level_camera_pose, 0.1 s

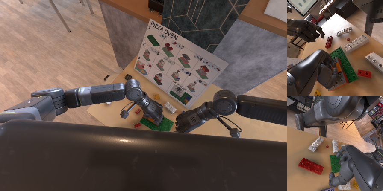R 182 598 91, 0 100 0, -90 0 -43, 37, tips 15 11 113, 15 83 114, 6 43 75, -10 40 66, -21 39 59. L 45 661 157, 3 100 -3, -86 4 51, 0, tips 17 -37 104, 19 -54 105, 6 -44 73, -10 -40 65, -22 -39 59. Base. Head 5 66. Camera 692, 0 92 40, 100 0 0
R545649273500600500410500457037t500500500i500500500m500500500r500500500l500500500 L511665289503600497414504551000t500500500i500500500m500500500r500500500l500500500 B500500500 E500500

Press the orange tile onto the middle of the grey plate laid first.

R545650273500600500410500457037l501500500 L510668289498600499414499551000t500501502i499498502m500500501r500500501l500500501
